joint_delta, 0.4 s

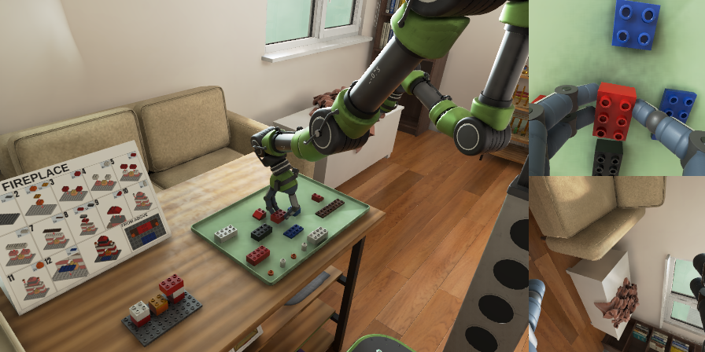R joints 25 -6 115 0 -89 -13, 539 -411 269, 83 -23 -50, 51 -4 86, 126, tips 0 -75 146, 12 74 147, -12 74 147. L joints -17 27 42 16 -105 23, 498 63 38, 0 0 -100, -99 -12 0, 26, tips 0 20 144, 12 -22 146, -12 -24 146. Torso joints 747. Base. Camera -146 858 751, 58 -64 -50, -72 -69 4

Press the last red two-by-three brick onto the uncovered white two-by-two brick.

Rt500500500i500500500m500500500 L500476574504451515485t500478491i500520493m500521493 B500500500
